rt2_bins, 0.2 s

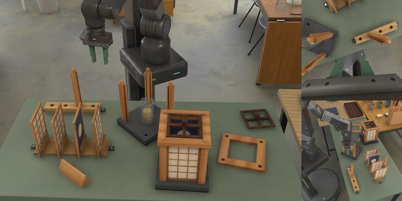R 253 -347 262, 0 1 -100, -70 -71 -1, 42. Base. Camera 1502 -703 1013, -73 34 -60, 43 90 -2

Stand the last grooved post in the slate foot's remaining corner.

0 111 96 127 127 127 150 157 128 128 128
